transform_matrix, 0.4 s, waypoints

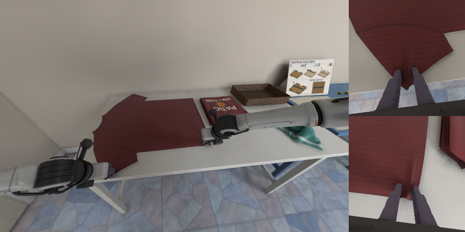R 525 -243 818, 42 -2 -91, -3 -100 1, 25. L 427 244 818, 42 -2 -91, -4 -100 1, 26. Base. Head -8 40. Camera 153 -12 1335, 76 -11 -64, -14 -99 0
right matrix: 0.905 -0.034 0.424 0.525 -0.029 -0.999 -0.020 -0.243 0.424 0.006 -0.906 0.818; gripper: 0.025
left matrix: 0.905 -0.035 0.425 0.427 -0.029 -0.999 -0.021 0.244 0.425 0.006 -0.905 0.818; gripper: 0.026
base: 0.000 0.000 0.000
head: -0.141 0.699

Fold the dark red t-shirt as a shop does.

right matrix: 0.910 -0.033 0.413 0.525 -0.029 -0.999 -0.015 -0.243 0.413 0.002 -0.911 0.816; gripper: 0.019
left matrix: 0.909 -0.036 0.415 0.426 -0.033 -0.999 -0.016 0.245 0.416 0.001 -0.910 0.816; gripper: 0.022
head: -0.140 0.701
